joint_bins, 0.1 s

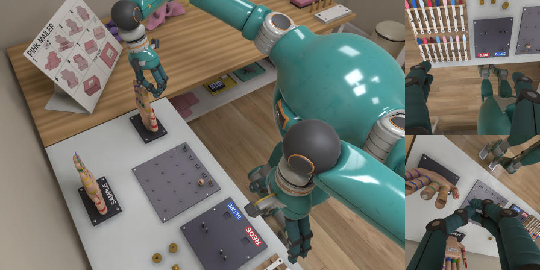R joints 118 83 -76 99 -59 95 91, 472 -251 227, -14 19 -97, -67 70 24, 0, tips 0 -4 144, 12 5 146, -12 3 145. L joints 126 87 -67 113 -61 106 -30, 411 255 302, 0 0 -100, 0 -100 0, 126, tips 0 75 145, 12 -74 147, -12 -74 147. Torso joints 401. Base. Camera 641 397 851, -28 -55 -79, -90 44 1

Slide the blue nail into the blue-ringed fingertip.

130 129 129 115 127 138 119 0 128 128 128 128 128 128 128 128 128 128 128 128 128 128 128 128 255 128 128 128 128 128 128 128 128 128 128 128 128 128
